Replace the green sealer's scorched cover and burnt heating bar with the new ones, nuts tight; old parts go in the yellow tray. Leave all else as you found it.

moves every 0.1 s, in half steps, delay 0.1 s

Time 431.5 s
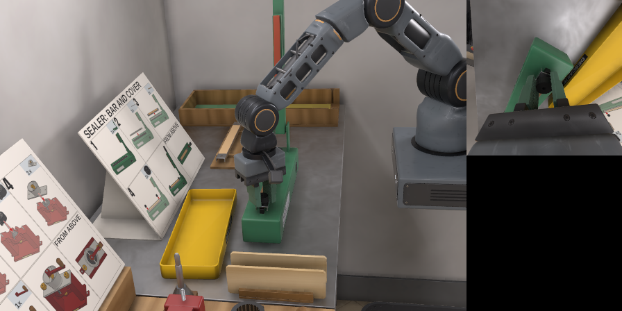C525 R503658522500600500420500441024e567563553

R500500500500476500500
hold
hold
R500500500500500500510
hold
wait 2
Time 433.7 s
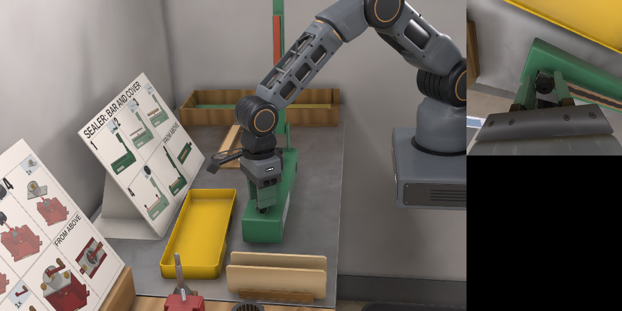C525 R503658522500600500479500598034e567563553

R500500500500608500500
R500500500502608501500
R500500500502606501500
R500500500500606500500
R500500500500606500500
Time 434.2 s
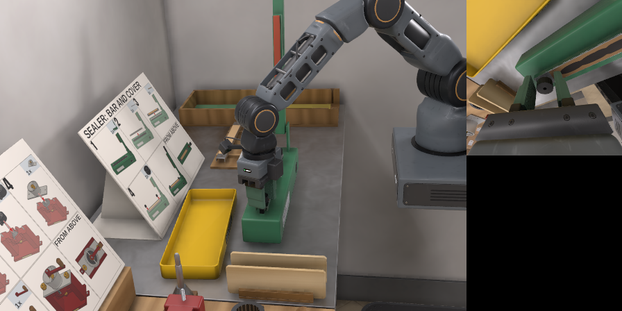C525 R503658522500600500563500577034e567563553

R500498500500608500500
R500500500500608500500
R502500501500606500500
R501500503500606500500
R500498500502608501500
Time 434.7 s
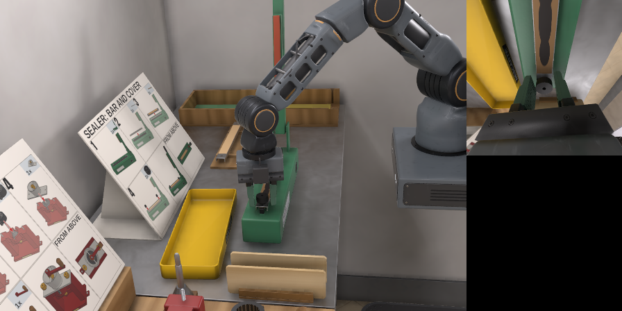C525 R503658522500600500599500489034e567563553

R500500500502608501500
R500500500500600500500
R500500500500562500500
R500500500500524500500
hold
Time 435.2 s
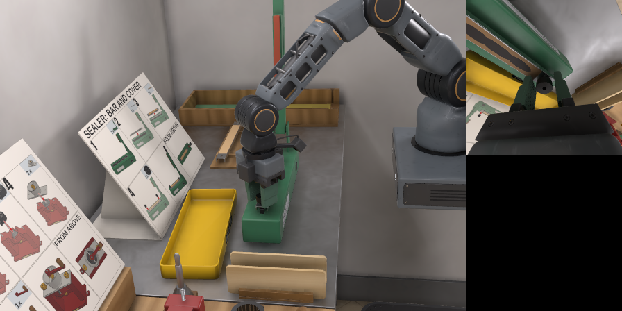C525 R503658522500600500563500422034e567563553

R500500500500500500466
hold
hold
hold
hold
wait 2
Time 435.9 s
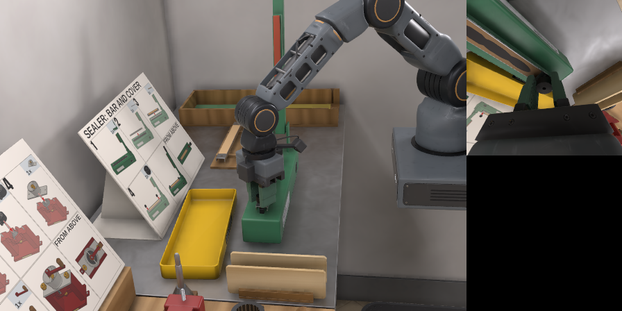C525 R503658522500600500562500422025e567563553

hold
R500500500500492500500
R500500500500456500500
R500500500500416500500
R500500500500396500500
